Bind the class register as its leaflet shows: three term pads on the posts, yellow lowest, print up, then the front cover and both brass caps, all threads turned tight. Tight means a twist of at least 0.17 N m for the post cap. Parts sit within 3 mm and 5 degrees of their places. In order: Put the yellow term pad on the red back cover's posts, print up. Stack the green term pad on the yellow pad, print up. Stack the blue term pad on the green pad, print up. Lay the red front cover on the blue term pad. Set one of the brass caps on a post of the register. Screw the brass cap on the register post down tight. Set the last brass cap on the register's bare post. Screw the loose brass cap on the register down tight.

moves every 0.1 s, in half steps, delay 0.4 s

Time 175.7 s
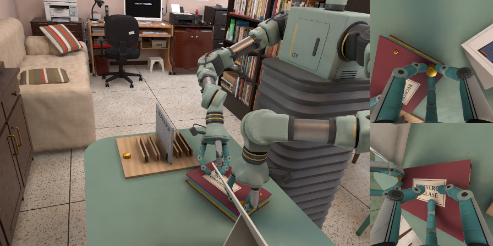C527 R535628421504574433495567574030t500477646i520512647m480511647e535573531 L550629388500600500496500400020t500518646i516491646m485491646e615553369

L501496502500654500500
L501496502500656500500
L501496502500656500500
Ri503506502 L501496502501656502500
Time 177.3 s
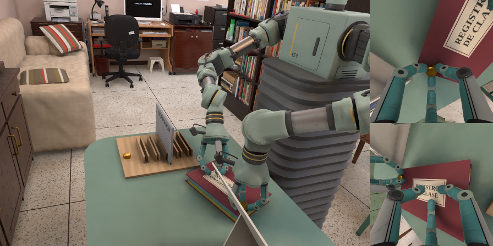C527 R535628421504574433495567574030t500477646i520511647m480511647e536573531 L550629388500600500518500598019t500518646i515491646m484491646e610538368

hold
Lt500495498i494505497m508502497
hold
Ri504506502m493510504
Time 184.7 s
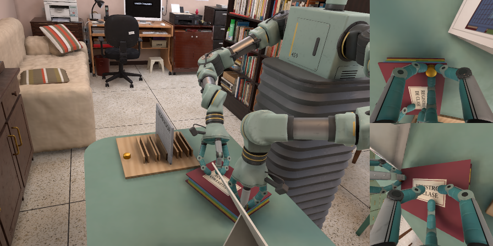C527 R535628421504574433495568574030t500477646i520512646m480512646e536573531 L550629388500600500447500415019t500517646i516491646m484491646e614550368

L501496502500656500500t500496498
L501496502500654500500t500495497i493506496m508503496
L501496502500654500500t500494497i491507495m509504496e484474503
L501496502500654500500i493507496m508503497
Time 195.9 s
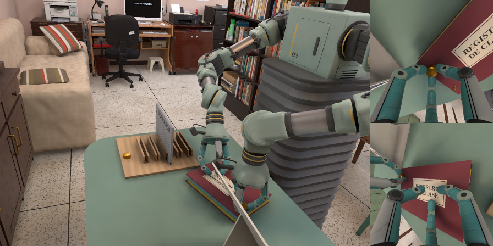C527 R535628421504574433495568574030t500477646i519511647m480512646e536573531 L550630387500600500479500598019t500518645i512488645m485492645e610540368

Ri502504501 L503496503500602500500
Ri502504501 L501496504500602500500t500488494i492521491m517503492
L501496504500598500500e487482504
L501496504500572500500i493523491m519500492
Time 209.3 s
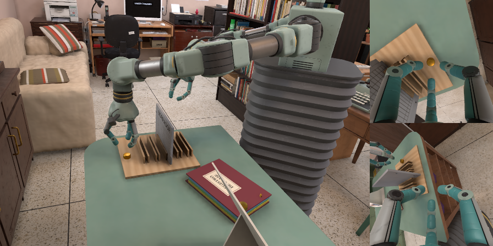C527 R498608527460574446544567560031t500477646i520512647m480512646e565562615 L459620447500600500405500468041t500528646i524486647m475486646e526542431

L507548508
L506544505
L505536503
L504528501
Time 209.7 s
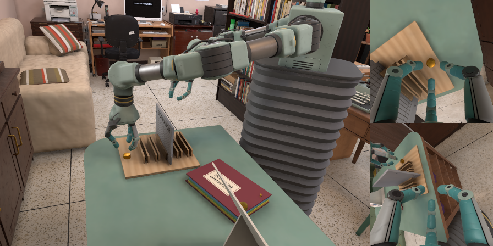C527 R498608527460574446544567560031t500477646i520512647m480512646e565562615 L459625448500600500405500468041t500528646i524486647m475486646e525545432

L504520501
L504512501
hold
hold
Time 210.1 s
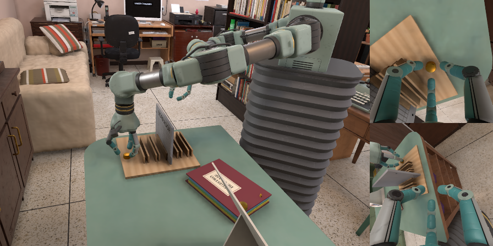C527 R498608527461574446544567560031t500477646i520512647m480512646e565562615 L459632448500600500405500468041t500528646i524486647m475486646e525548435

hold
Lt500497500i496502500m503502500
L505498503502498499500t500489500i489506500m510506500
Lm510506500
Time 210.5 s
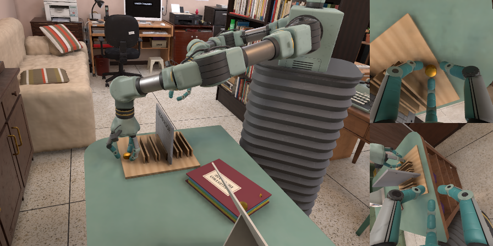C527 R498608527461574446544567560031t500477646i520512647m480512646e565562615 L460635448500600500405500468040t500528646i524486647m475486646e525550435

L505498503t500489500i489506499m510506500
Lt500498499i496502498m503502498
Lt500496498i493504496m507504496
Lt500493495i489506493m511506493
Lt500493497i491505495m510506495
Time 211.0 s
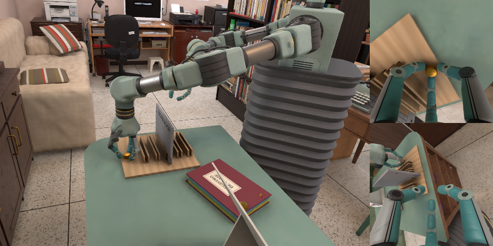C527 R498608527460574446544567560031t500477646i520512647m480512646e565562615 L460634448500600500406500467023t500519646i517490647m483490647e525550435

Lt500495497i493504496m508505496
Lt500495498i494503497m507504497
R503498503 L504494501
R506502506 L504488501
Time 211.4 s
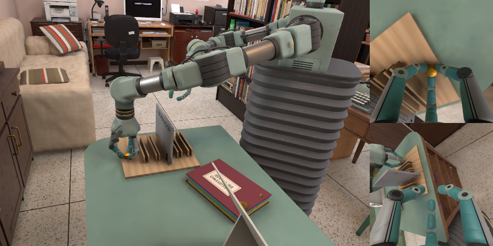C527 R498608527461574446544567560031t500477646i520512647m480512646e565562615 L460635448500600501406501467020t500518646i515492646m484491646e525550435

R512508511 L504480501
R518516519 L504462501
R524522524 L507442502
R525522526 L512418507501496502500
R521520521 L521400513500488500500m507505497
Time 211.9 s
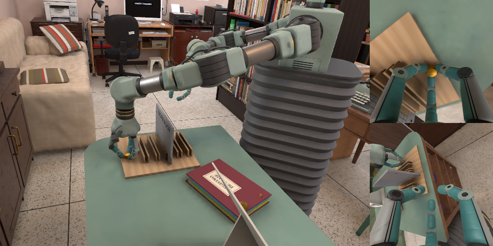C527 R498608528461574446544567560031t500477646i520512647m480512646e565562616 L460634448500600501406501467020t500518646i515492646m484491646e525549435

R515512514 L534386521500478500500
L547378532500470500500
L558374541500462500500
L566376547500456500500t500494497i493504497m508506495
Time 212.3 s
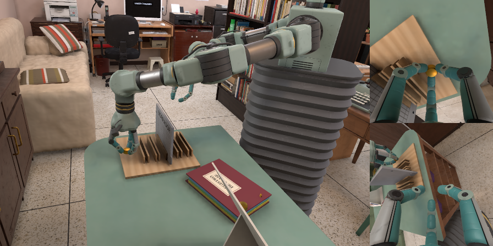C527 R501612531460574446543567560031t500477646i520512647m480512646e568564619 L460626449500600501406500466020t500518646i515491646m484491646e527543430

L571384549499452498500t500493497i492505497m510507495
L575394553499450498500t500492497i491506496m511507494
L575410555499450498500
L577424554499448498500
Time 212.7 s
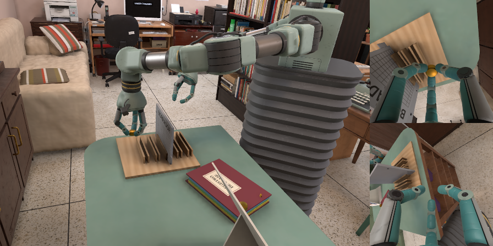C527 R502613532460574446544567560031t500477646i520512647m480512646e569565620 L467608453499600501413500452020t500518646i515491646m484491646e531535422

L577442554499448498500
L577456554499448498500
L578474556500448500500e503496497
L578490556502448499500e500502500
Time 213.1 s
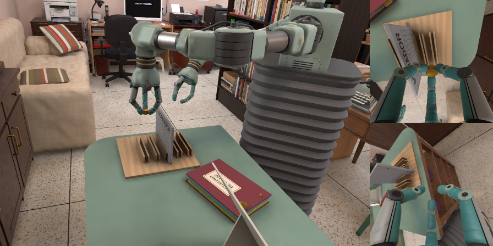C527 R502613532461574446544567560031t500477646i520512647m480512646e569565620 L478593461499600500428500430019t500518646i515492646m484491646e535529418

L577510554502448499500e500506500
L577526554501448498500e494514506
Re499502496 L577544554499448498500e492526509
L578560556499448498500e488538514
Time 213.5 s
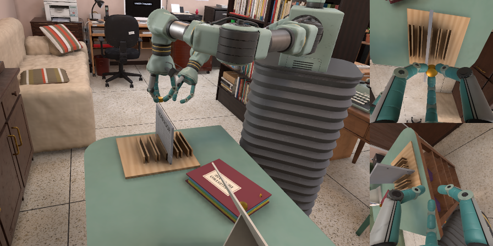C527 R502613532461574446544567560031t500477646i520512647m480512646e569565620 L489586469499600500450500413019t500518646i515492646m484491646e536528416

L576578556500448500500e486542515
L573590555502448499500e485548519
L570594550502452499500e486554521
L561588544502458499500t500491496m510508495
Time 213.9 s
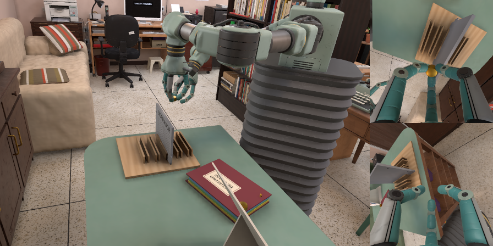C527 R502613532461574446544567560031t500477646i520512647m480512646e569565620 L500591478500600500475500403019t500518646i515492646m484491646e536531417

L548572534500468500500
L535552525500478500500
R504498501 L521528514t500494497i496503498m506505496
hold
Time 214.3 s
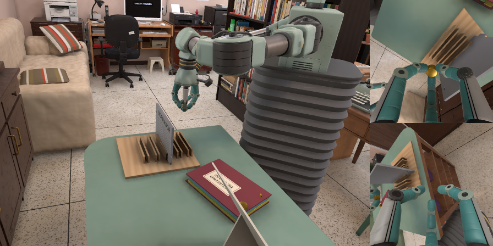C527 R502613532460574446544567560031t500477646i520512647m480512646e569565620 L511605486500600500502500400019t500518646i515492646m484492646e534539420

hold
hold
L502498501
hold
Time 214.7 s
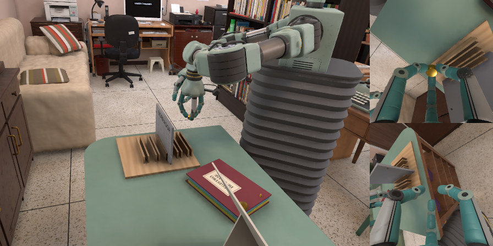C527 R502613532460574446544567560031t500477646i520512647m480512646e569565620 L516613489500600500514500401020t500518646i515492646m484492646e533543422

hold
hold
hold
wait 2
B500500503
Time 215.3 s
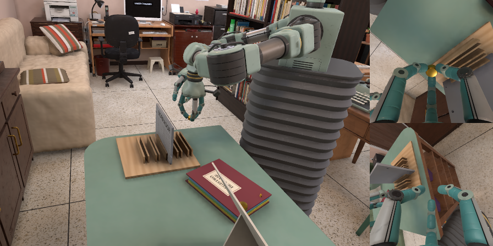C527 R502613532461574446544567560031t500477646i520512647m480512646e569565620 L516614489500600500514500401020t500518645i515492646m484492646e533544422

B499502511
B498505523
L501498498 B497507536
B496509548
B495511558
B495512566
B494513572
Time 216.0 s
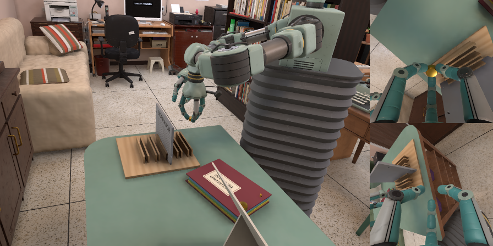C527 R502613526463574444541567562031t500477646i520512647m480512646e563565614 L518614483500600500518500402020t500518645i515492646m484492646e539544414

B493514577
B493515579
B493515580
B493514578
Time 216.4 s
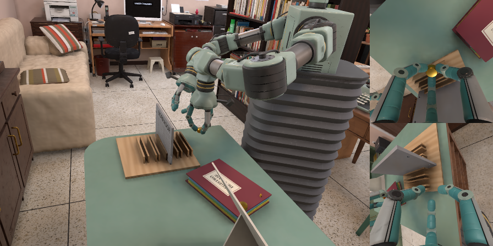C527 R504613497473574439529567568031t500477646i520512647m480512646e548565594 L527614458500600500535500406020t500518645i515492646m484492646e562544393

B494513574
B495512567
B495511559
B496509550
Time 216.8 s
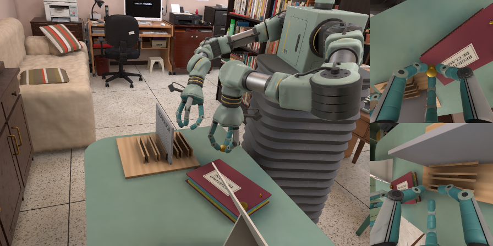C527 R515613462488574434513567573031t500477646i520512647m480512646e535565566 L546614429500600500556500417020t500518645i515492646m484492646e595544374

B497507539
B498505527
B499503514
hold
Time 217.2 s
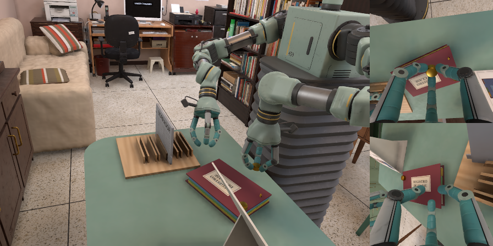C527 R530613435501574433499567574031t500477646i520512647m480512646e530565543 L566614409500600500570500429020t500518645i515492646m484492646e623544365

hold
hold
hold
hold
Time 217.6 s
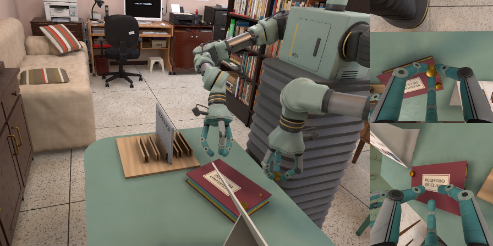C527 R536613426505574433494567574031t500477646i520512647m480512646e529565537 L575614403500600500575500434020t500518645i515492646m484492646e631544363

R501492502 L498500499500496500500
R499490504 L489504499500492500500
R495496506500502500500 L475510495500484500500
R494510506 L464518490500478500500
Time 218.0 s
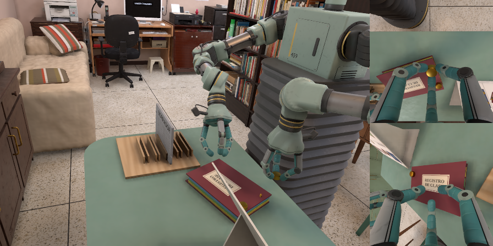C527 R536613427505574433494567574031t500477646i520512647m480512646e529565536 L574614403500600500575500434020t500518645i515492646m484492646e631544363

R494532500500504500500 L456522486498472501500
R496552493 L455526484498470501500
R501562481 L462522486498474501500
R503560474 L472514490501480502500
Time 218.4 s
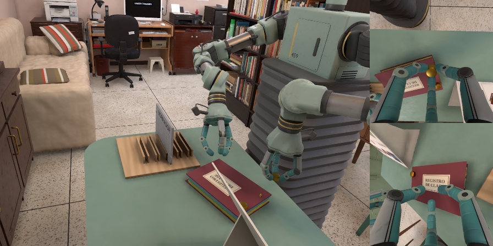C527 R535613427505574433494567574031t500477646i520512647m480512646e529565537 L572615402500600500578500438020t500518645i515492646m484492646e629545363

R503550474 L484506495501488502500
R504540478
R504530486
R504522493
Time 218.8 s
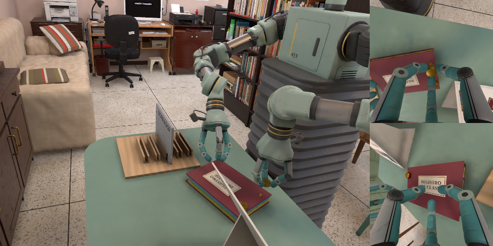C527 R534620425504574433495567574031t500477646i520512647m480512646e532570534 L565619400500600500586500450020t500518645i515492646m484492646e625548365

R502516499
R501510502
Rm500501501
L501498502
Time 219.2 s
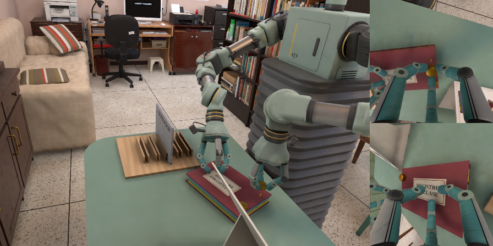C527 R535627421504574433495567574031t500477646i520512647m480512646e535573531 L564620399499600500588501453020t500518645i515492646m484492646e625548365

L501498502
Ri501503502m500504502 Lt500493497i497504498m507504497
Ri501504502
Rm499505502
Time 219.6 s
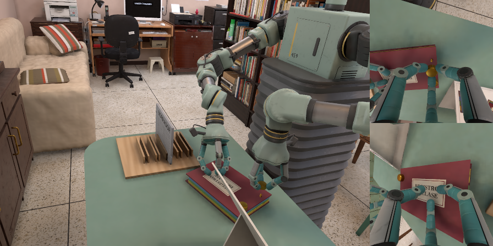C527 R535628421504574433495567574028t500477646i519509646m480509646e535574530 L564620399499600500588501453020t500518645i515492646m484492646e625548365

Ri502505502m498506502
Ri502506502 L503502503500496500500
Rm498507502 L503508503500494500500
L506516505499488498500i495502498m505506497
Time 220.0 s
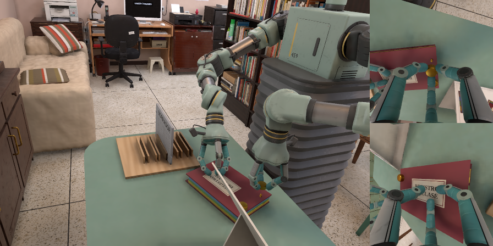C527 R535628421504574433495567574027t500477646i519509646m481509646e535574530 L564620399499600500588501453020t500518645i516492646m484491646e625548365

Ri503507502m498508502 L506524506499484498500
Rm497508502 L506528506499486498500
L506528505498488501500
Rm497508502 L503524503
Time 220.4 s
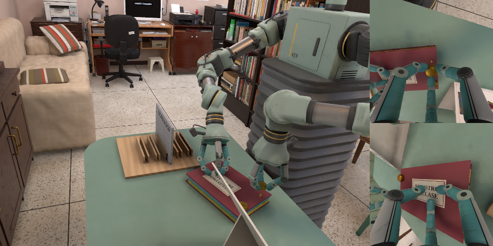C527 R535628421504574433495567574027t500477646i519510646m481509646e535574530 L564621399500600500590500456020t500518645i516492646m484491646e625549365

Ri504507503m497508502 L502520501
L501516502
Rm496508502 L501514502500500500500t500492497i495504498m506506497
Rm496509502 L501510502m507506497
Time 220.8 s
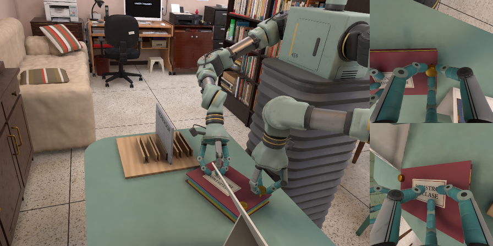C527 R535628421504574433495567574028t500477646i519511646m481510646e535574530 L565626400500600500592500462020t500518645i516492646m484491646e625552366

Ri505507503 L501506502
Li494504497
Lt500491496i493504497m508507496
Ri506507502 Li492505496m509507495
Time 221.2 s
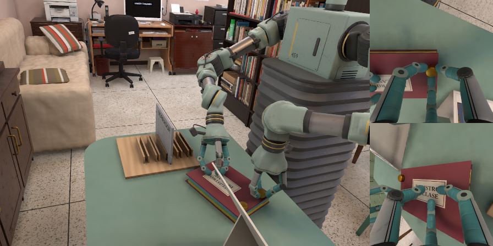C527 R535628421504574433495567574028t500477646i519511646m481511646e535574530 L565629400500600500593500462020t500518646i515492646m484491646e624553366

hold
Rm496509502
Ri506507503m495509502
L501500502500502500500
Ri506507503 L500500500500516500500
L500500500500536500500
Ri507507503 L500500500500574500500
Rm494509503 L500502500500608500500e487476498
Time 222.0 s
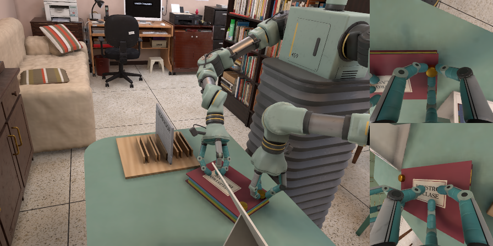C527 R535628421504574433495567574029t500477646i519511646m481511646e535574530 L565629400500600500593500462019t500518646i515492646m484492646e624553366

L500500500500632500500
L500500500500644500500
L500500500500650500500
Ri508507503 L500500500500652500500
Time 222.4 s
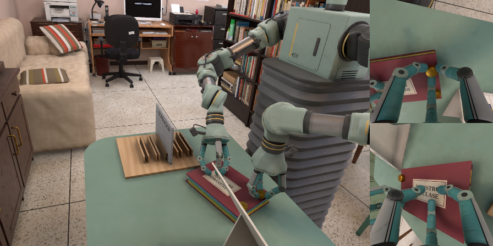C527 R535628421504574433495567574029t500477646i519512646m481511646e535574530 L565629400500600500577500437019t500518646i515492646m484492646e624552366

L500500500500652500500
Rm493509503 L498500501500652500500t500490495
L498500501500652500500e480472502
L499500502500654500500
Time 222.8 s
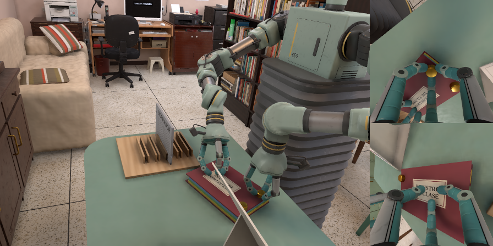C527 R535628421504574433495567574029t500477646i519512646m481511646e535574530 L565629400500600500512500401019t500518645i515492646m484491645e622547366

L499500502500654500500
Ri509507504m493509504 L501500502500654500500
L501500502500652500500
Rm492509504 L501500502500652500500e480474504
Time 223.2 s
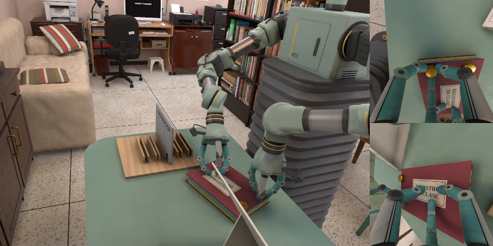C527 R535628421504574433495567574029t500477646i519512646m481512646e535574530 L565629400500600500438500422019t500517645i515491646m484491646e620543365

L501500502500652500500
L501500502500654500500
L501500502500654500500
L501500502500652500500e475470508
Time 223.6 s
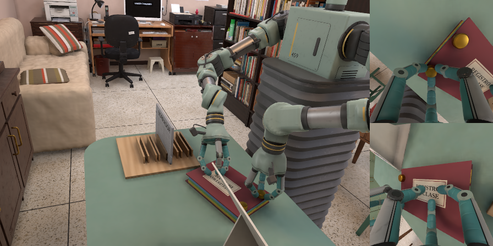C527 R535627421504574433495567574029t500477646i520511647m481512647e535574530 L565629400500600500400500490019t500517645i515491646m484491646e618539366

Rm491509503 L501500502500652500500
Ri509507503 L501500502500652500500e485478505
L501500502500652500500
Re504504499 L501500502500652500500e494498502
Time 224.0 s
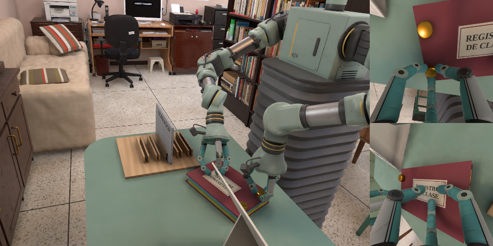C527 R535627421504574433495567574029t500477646i520511647m481512647e535574530 L565629400500600500424500565019t500517645i515491646m484491646e616535366

Rm491509503 L501500502500654500500t499492496i494506497m510508495
Re503504497 L502500501500654500500e498504501
L502500501500654500500e498502501
Ri508508502m490509503 L502500501500652500500e500504500
